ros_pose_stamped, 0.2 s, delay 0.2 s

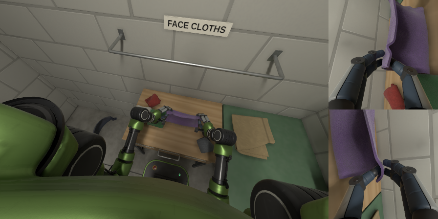R 475 -123 965, 84 41 -37, 40 0 92, 0, tips 0 -8 146, 12 8 148, -12 5 147. L 476 73 962, 73 -61 -32, -40 0 -92, 0, tips 0 8 147, 12 -5 147, -12 -4 147. Base. Head 14 60. Camera 97 16 1637, 48 12 -87, 24 -97 0
right_pose: {position: {x: 0.4755, y: -0.1226, z: 0.9646}, orientation: {x: 0.499, y: 0.659, z: 0.502, w: 0.256}}
right_gripper: {position: 0.0000}
right_thumb: {thumb_x: 0.0000, thumb_y: -0.0076, thumb_z: 0.1457}
right_index: {index_x: 0.0115, index_y: 0.0076, index_z: 0.1479}
right_middle: {middle_x: -0.0115, middle_y: 0.0052, middle_z: 0.1471}
left_pose: {position: {x: 0.4757, y: 0.0731, z: 0.9625}, orientation: {x: -0.437, y: 0.684, z: -0.556, w: 0.177}}
left_gripper: {position: 0.0000}
left_thumb: {thumb_x: 0.0000, thumb_y: 0.0082, thumb_z: 0.1466}
left_index: {index_x: 0.0115, index_y: -0.0054, index_z: 0.1471}
left_middle: {middle_x: -0.0115, middle_y: -0.0038, middle_z: 0.1472}
base: {forward: 0.0000, left: 0.0000, turn_left: 0.000}
head: {pan: 0.243, tilt: 1.046}

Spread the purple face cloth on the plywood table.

right_pose: {position: {x: 0.4289, y: -0.1225, z: 0.9161}, orientation: {x: 0.524, y: 0.672, z: 0.474, w: 0.222}}
right_thumb: {thumb_x: 0.0000, thumb_y: 0.0213, thumb_z: 0.1280}
right_index: {index_x: 0.0115, index_y: -0.0169, index_z: 0.1344}
right_middle: {middle_x: -0.0115, middle_y: -0.0170, middle_z: 0.1350}
left_pose: {position: {x: 0.4290, y: 0.0730, z: 0.9155}, orientation: {x: -0.470, y: 0.691, z: -0.528, w: 0.146}}
left_gripper: {position: 0.0004}
left_thumb: {thumb_x: 0.0000, thumb_y: -0.0231, thumb_z: 0.1274}
left_index: {index_x: 0.0115, index_y: 0.0177, index_z: 0.1346}
left_middle: {middle_x: -0.0115, middle_y: 0.0188, middle_z: 0.1344}
base: {forward: -0.0001, left: 0.0001, turn_left: 0.000}
